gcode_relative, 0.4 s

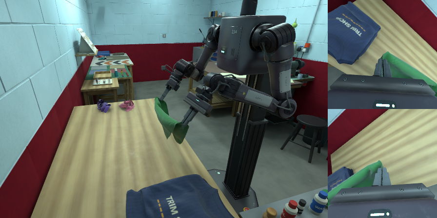R 481 -53 1089, 60 6 -79, -31 -90 -31, 2. L 460 236 1087, 60 6 -80, 46 -84 29, 2. Base. Camera 730 857 1463, -25 -87 -42, -96 28 0

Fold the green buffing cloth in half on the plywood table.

T1 G91 G1 X-21.9 Y-42.7 Z-5.5 A-0.5 B0.9 C-2.2 S0.0
T2 G91 G1 X-6.2 Y-42.5 Z-8.1 A0.6 B0.8 C-4.2 S0.0
